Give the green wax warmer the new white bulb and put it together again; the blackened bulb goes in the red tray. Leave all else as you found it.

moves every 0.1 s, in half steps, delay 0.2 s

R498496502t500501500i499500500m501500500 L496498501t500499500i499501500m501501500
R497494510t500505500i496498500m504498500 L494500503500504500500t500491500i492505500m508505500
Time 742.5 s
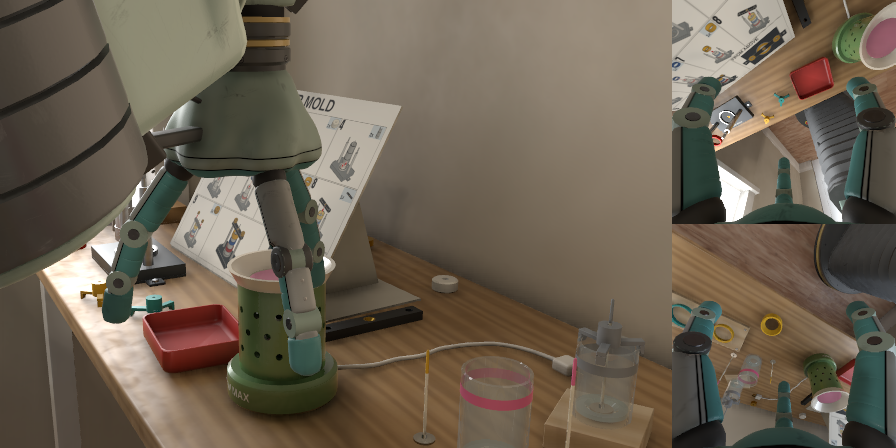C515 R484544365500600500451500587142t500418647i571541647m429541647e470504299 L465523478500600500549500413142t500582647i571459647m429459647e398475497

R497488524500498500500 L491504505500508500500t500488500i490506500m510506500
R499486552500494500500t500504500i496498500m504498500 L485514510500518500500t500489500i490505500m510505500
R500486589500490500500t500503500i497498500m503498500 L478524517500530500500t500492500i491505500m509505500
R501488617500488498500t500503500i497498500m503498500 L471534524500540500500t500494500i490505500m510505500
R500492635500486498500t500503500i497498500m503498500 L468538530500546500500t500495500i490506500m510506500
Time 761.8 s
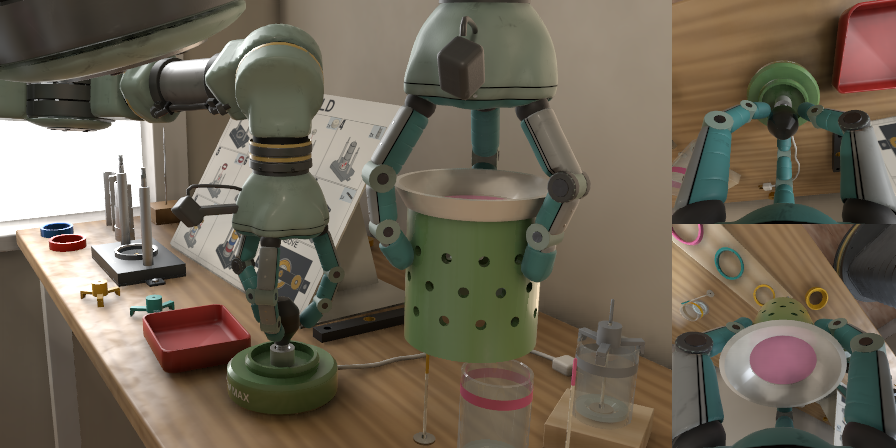C515 R520535368500600499432500573080t500453646i539524647m457526647e475492316 L486572430500600500439500579037t500527646i523487646m477487646e425517466

Rt499518497i468490491m535482489 L496496501498638500500t500502501m498499501
Rt499518497 L496496501500638500500t500502501
Rt499518497 L496494501500638500500
Rt499518497m535483489 L496496499500638500500e503488490
Rt499518497 L496494499500638500500
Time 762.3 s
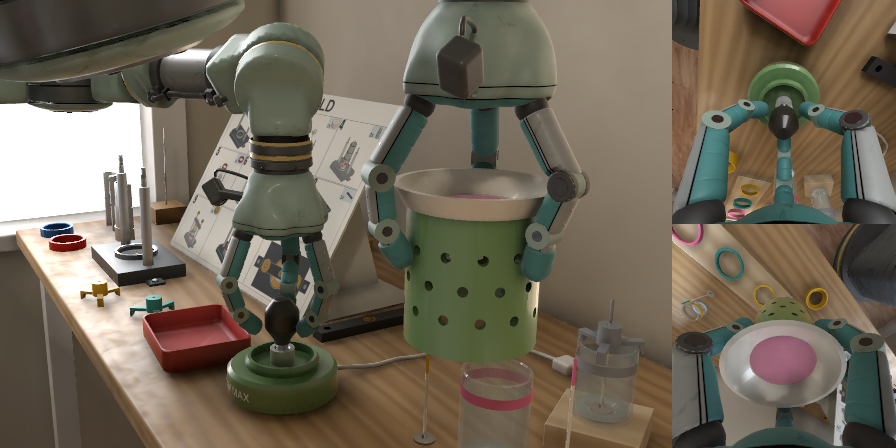C515 R520535368500600499432500573080t500453646i539524647m456526647e475492316 L486572430500600500531500595042t500529646i525485646m475486647e425512466

Rt499518497 L496496499498638500500
Rt499518497 L496496501500638500500
L496496501500638500500
L496496501500638500500
L496496499498638500500
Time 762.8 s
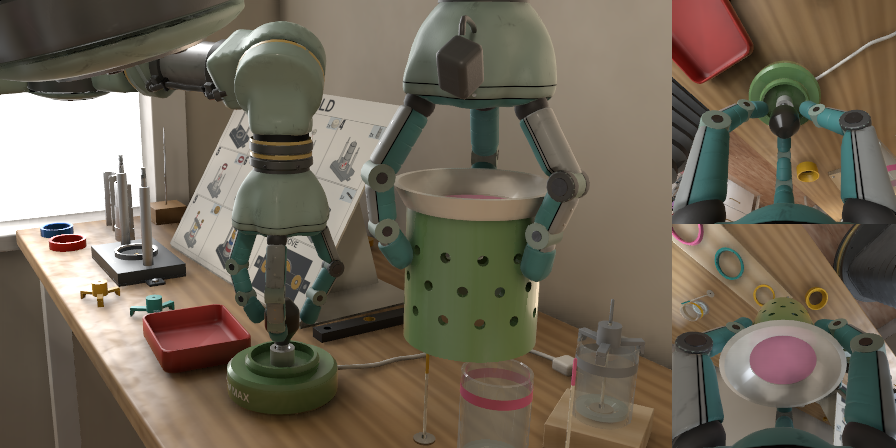C515 R520535368500600499432500573080t500453646i539524647m456526647e475492316 L486572430499600500598501518042t500529646i525485646m475486647e425508465

L496496501498638500500
L498496502498638500500
L496496501500638500500
L496496501500638498500
L496496499500638498500e501496494
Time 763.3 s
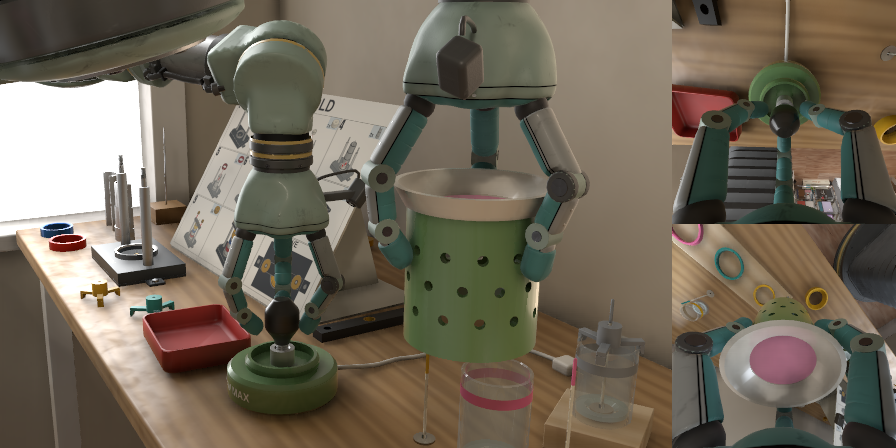C515 R520535368500600499432500573080t500453646i539524647m456526647e475492316 L486571430499600500577501436042t500529646i525485646m475486647e425505465

L496496501500638500500
L496496501500638500500
L496496501500638500500
L496496499500638500500
L496496499500638500500
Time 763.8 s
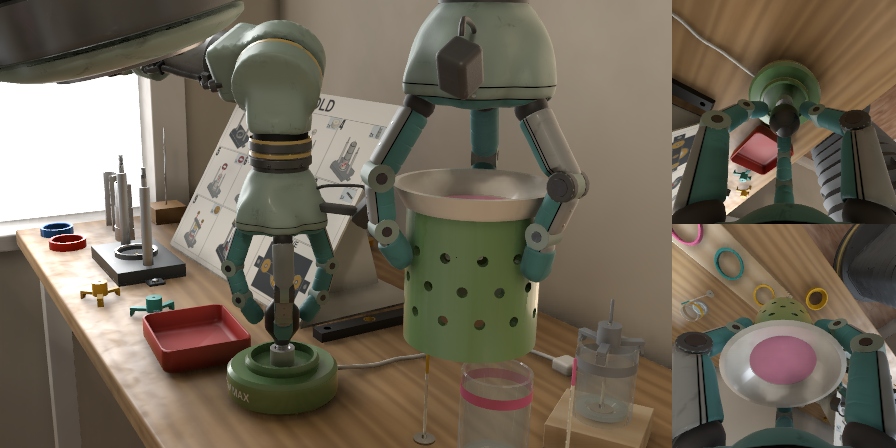C515 R520535368500600499432500573080t500453646i539524647m456526647e475492316 L486571430500600501491501400042t500529646i525485646m475486647e425502465

L496496499500638500500
L496496501500632500500
L496496501500596500500
L496496501500554500500
hold
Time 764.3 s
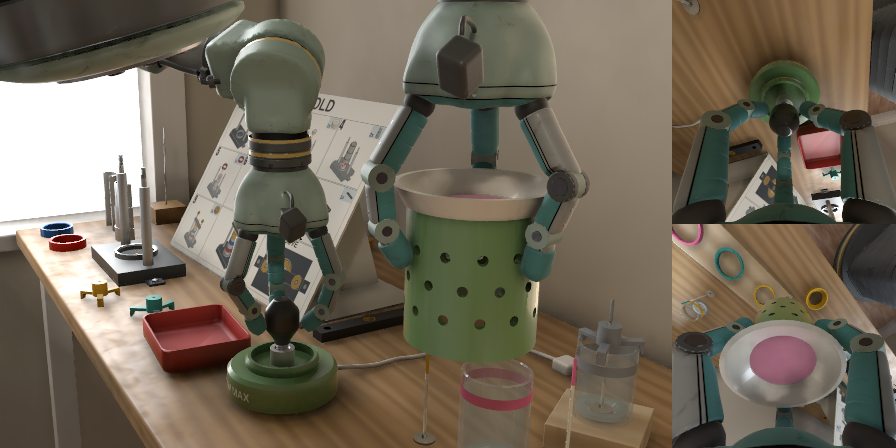C515 R520535368500600499432500573080t500453646i539524647m456526647e475492316 L486571430500600500413501450042t500529646i525485646m475486647e424500464

hold
hold
hold
Lt500492500i494504500m508504500
Lt500488500i491506500m511506500
Lt500488500i491506501m511506500
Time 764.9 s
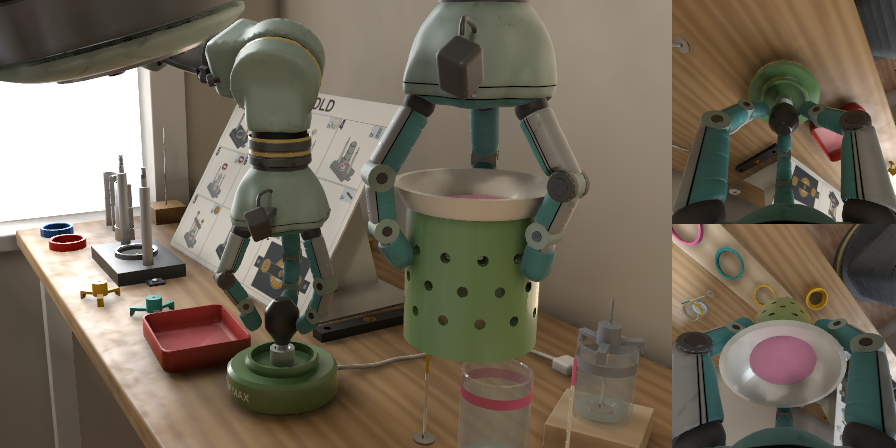C515 R520535368500600499432500573080t500453646i539524647m456526647e475492316 L486571430500600500407500464040t500528647i524486646m476486647e424500464

Lt500499499i498501499m503502498
Lt500493496i491505495m509505494
Lt500488493i484510490m516510490
L496498499500476500500t500485493i482510490m517510490
L496496501500434500500t500486493
